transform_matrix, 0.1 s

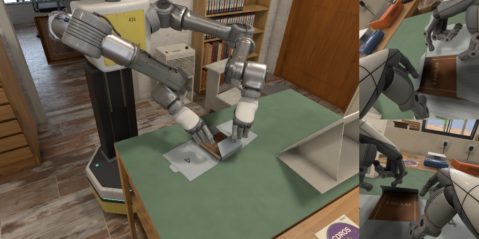R 661 14 47, 37 39 -84, 92 -28 27, 38, tips 13 13 128, 17 88 129, 7 47 80, -11 43 71. L 709 105 53, -11 3 -99, -57 82 9, 26, tips 15 -21 122, 17 -81 123, 7 -47 80, -11 -43 71. Base. Camera 1126 -502 630, -63 52 -58, 63 78 2
right matrix: 0.136 0.920 0.367 0.661 0.875 -0.285 0.391 0.014 0.465 0.268 -0.844 0.047; gripper: 0.038; thumb: 0.013 0.013 0.128; index: 0.017 0.088 0.129; middle: 0.007 0.047 0.080; ring: -0.011 0.043 0.071
left matrix: -0.814 -0.570 -0.108 0.709 -0.576 0.817 0.029 0.105 0.072 0.086 -0.994 0.053; gripper: 0.026; thumb: 0.015 -0.021 0.122; index: 0.017 -0.081 0.123; middle: 0.007 -0.047 0.080; ring: -0.011 -0.043 0.071
base: 0.000 0.000 0.000

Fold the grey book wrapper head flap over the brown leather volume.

right matrix: 0.134 0.918 0.373 0.662 0.875 -0.286 0.390 0.014 0.465 0.274 -0.842 0.044; gripper: 0.040; thumb: 0.013 0.012 0.128; index: 0.017 0.089 0.129
left matrix: -0.815 -0.567 -0.117 0.690 -0.574 0.819 0.027 0.105 0.081 0.089 -0.993 0.041; index: 0.016 -0.080 0.123; ring: -0.011 -0.043 0.072
